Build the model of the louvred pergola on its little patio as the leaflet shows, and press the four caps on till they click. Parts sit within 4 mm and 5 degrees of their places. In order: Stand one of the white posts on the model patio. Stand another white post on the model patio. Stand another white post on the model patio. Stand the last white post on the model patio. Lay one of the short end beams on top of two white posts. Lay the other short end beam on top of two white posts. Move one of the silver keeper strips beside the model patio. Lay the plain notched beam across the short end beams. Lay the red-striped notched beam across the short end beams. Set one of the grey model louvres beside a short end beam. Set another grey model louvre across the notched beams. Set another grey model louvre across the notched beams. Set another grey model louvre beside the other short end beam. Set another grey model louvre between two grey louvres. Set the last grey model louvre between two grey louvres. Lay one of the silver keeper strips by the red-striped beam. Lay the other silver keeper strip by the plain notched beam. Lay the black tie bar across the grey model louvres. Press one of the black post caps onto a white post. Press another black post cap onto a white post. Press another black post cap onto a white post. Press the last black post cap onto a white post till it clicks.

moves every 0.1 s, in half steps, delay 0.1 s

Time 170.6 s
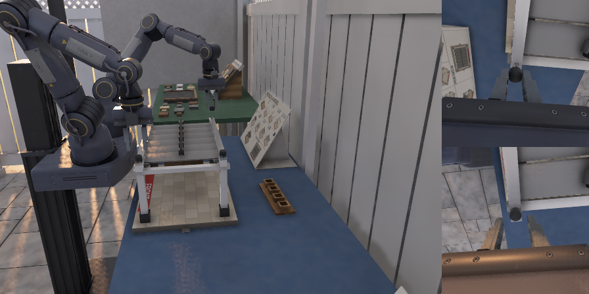C521 R432593499500600500599500511038e364496499 L485592611500600500401500489020e422510651

L499512502
hold
hold
L497508501
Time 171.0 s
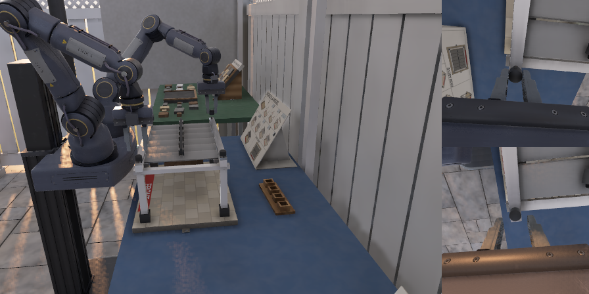C521 R432593499500600500599500511038e363496499 L485596611500600500401500488020e423511651

L497520501
L496524502
L497522501
L499520502
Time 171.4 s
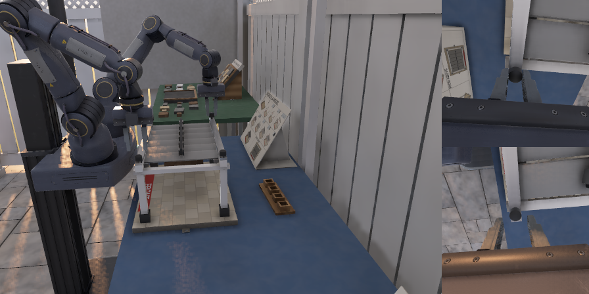C521 R432593499500600500599500511038e363496499 L485599611500600500401500489020e424512651

L497520501
L497520501500500500500
hold
hold
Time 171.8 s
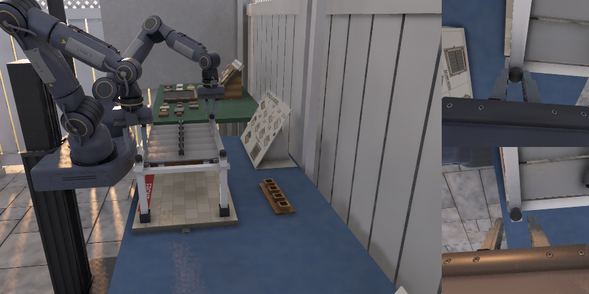C521 R432593499500600500599500511038e364496499 L485601611501600500401501488020e425512651

L496508502
L496498502499500502517
hold
L499498502500500500500
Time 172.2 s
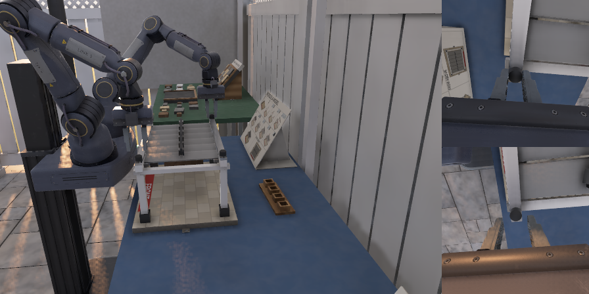C521 R432594499500600500599500511038e364496499 L485601611500600499401500489020e424512652

L497496501
R497498501 L497496501
hold
hold
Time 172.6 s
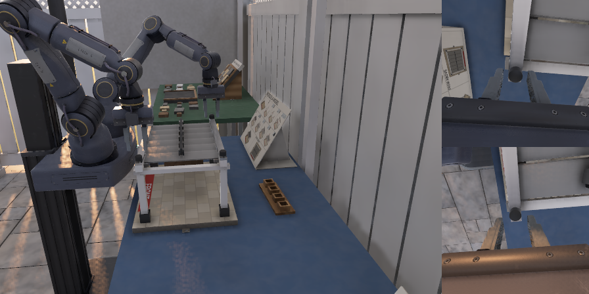C521 R432593499500600500599500511038e363496499 L485600611500600500401500489037e424512652

hold
L497496501
L497482501
L497470501500500500462
L498474499
hold
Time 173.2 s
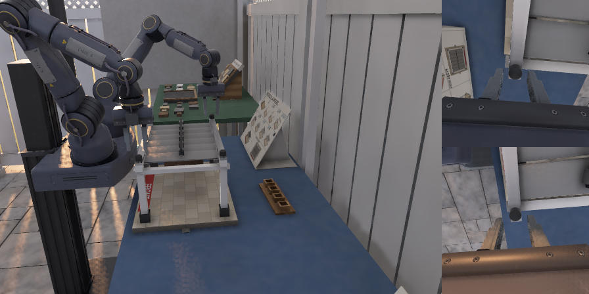C521 R432593499500600500599500511038e363496499 L485597611500600500401500489037e423511652

hold
hold
hold
hold
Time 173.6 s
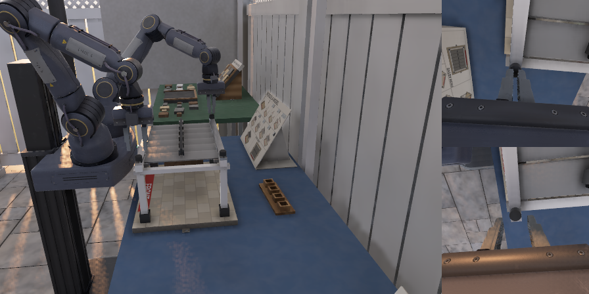C521 R432593499500600500599500511038e363496499 L485596611500600500401500489000e423511651

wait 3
L497500501
L497508501
L497516501
L499522502
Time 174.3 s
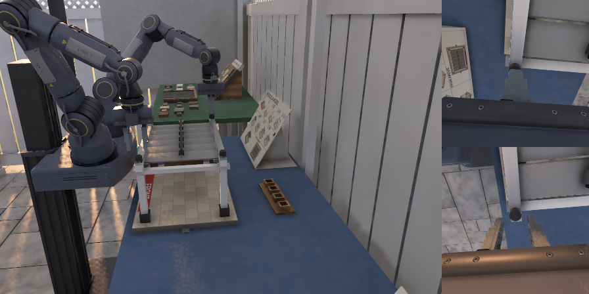C521 R432593499500600500599500511038e363496499 L485597611500600500401500489000e423511651

L499526502
hold
L496526502
hold
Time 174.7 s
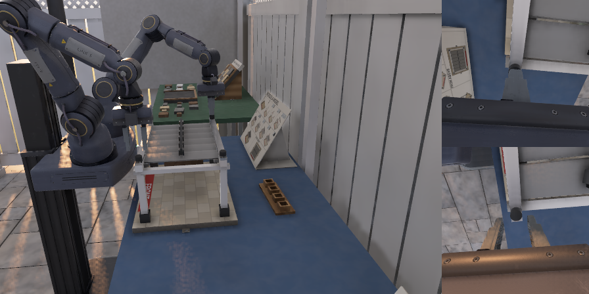C521 R432593499500600500599500511038e364496499 L485598611501600499401501489000e424511651

hold
L496508502
L496494502501500503538
L499492502
hold
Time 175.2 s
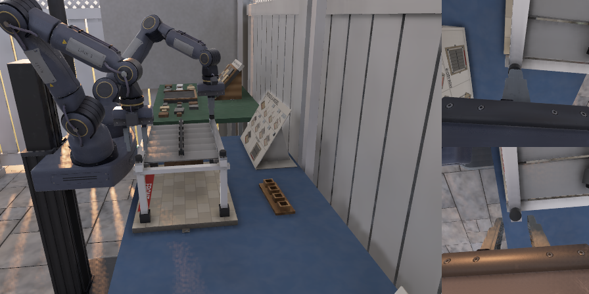C521 R432594499500600500599500511038e363496499 L485597611500600500401500488000e423511651

hold
hold
hold
hold
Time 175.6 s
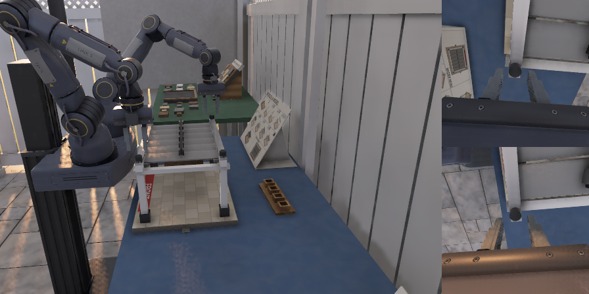C521 R432593499500600500599500511038e363496499 L485597611500600500401500489038e423511651

hold
L497500501
L497514501
L497528501500500500462
L497524501
hold
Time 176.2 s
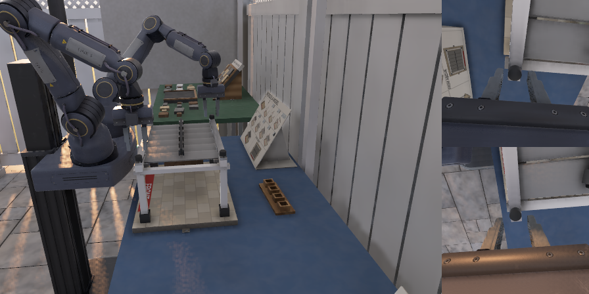C521 R432593499500600500599500511038e363496499 L485601611500600500401500489038e424512651

hold
hold
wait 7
L500496500
hold
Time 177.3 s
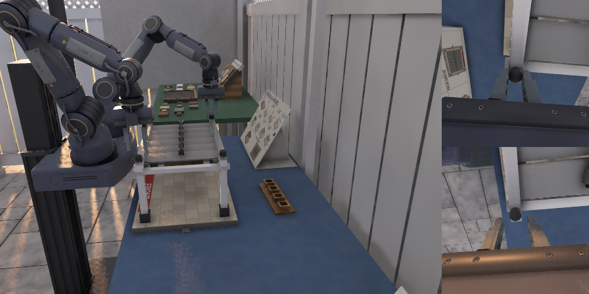C521 R432593499500600500599500511038e363496499 L485601611500600500401500489020e424512651

hold
L497496501
hold
L497496501501500498517
hold
L497498501
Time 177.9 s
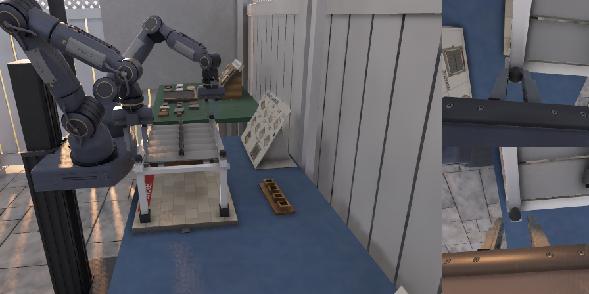C521 R432593499500600500599500511038e363496499 L485601611500600500401500489020e425512651

hold
hold
hold
hold
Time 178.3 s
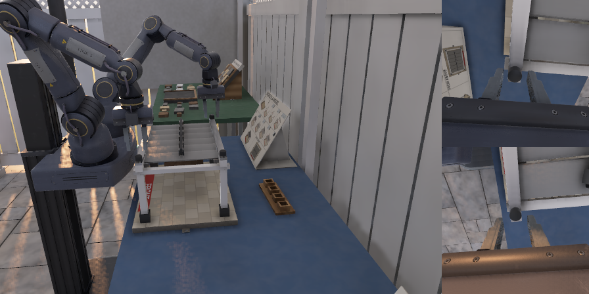C521 R432593499500600500599500511038e363496499 L485601611500600500401500489037e424512651

hold
R501480475500500500540 L497474501
R504458446500500500540 L497448505500500500540
R507436418500500500540 L488430523498500499540
R509424403500500500540 L476428548500500500540
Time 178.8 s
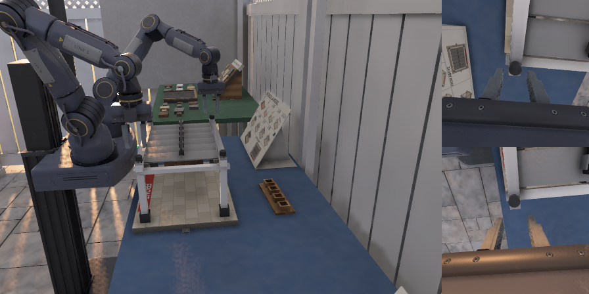C521 R433588492500600500599500511039e362497500 L484594612500600500401500489037e423511651

R509418398500500500534 L463424578500500500540
R510424406 L454420593500500500528
R507440425 L452422600
R506458448 L456430593
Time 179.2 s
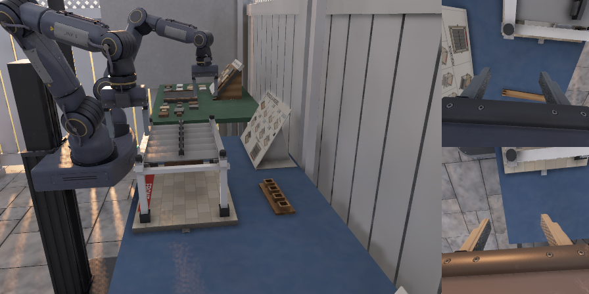C521 R435572472500600500599500511080e363496500 L477578628501600500401501489079e409504657

R503478472 L466448573
L475462550
L485480529
hold
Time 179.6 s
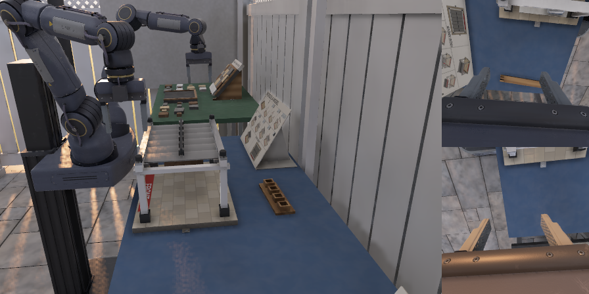C521 R436568466500600500599500511080e366496500 L471569641501600500401501489079e396500660

hold
hold
hold
L497498501
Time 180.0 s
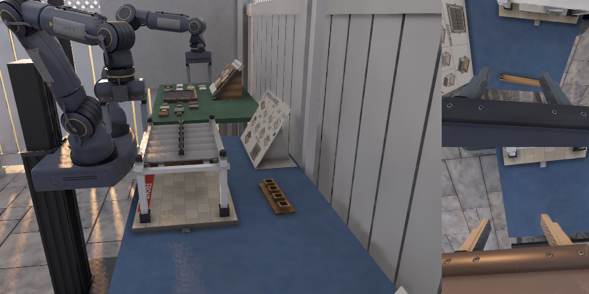C521 R436568466500600500599500511080e366496500 L471568642500600500401500489079e395500660

hold
hold
hold
hold
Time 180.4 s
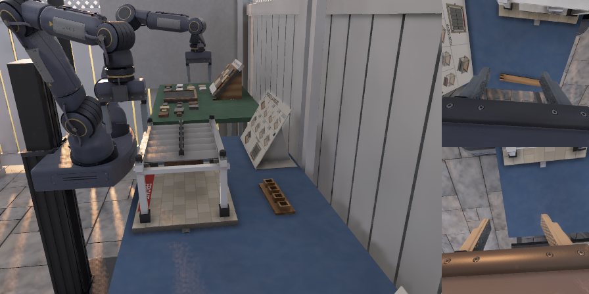C521 R436568466500600500599500511080e366496500 L471568642500600500401500489079e395500660

hold
hold
hold
hold
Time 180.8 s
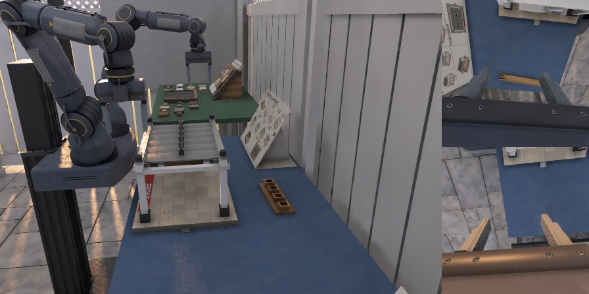C521 R436568466500600500599500511080e366496500 L471568642500600500401500489079e395500660

done
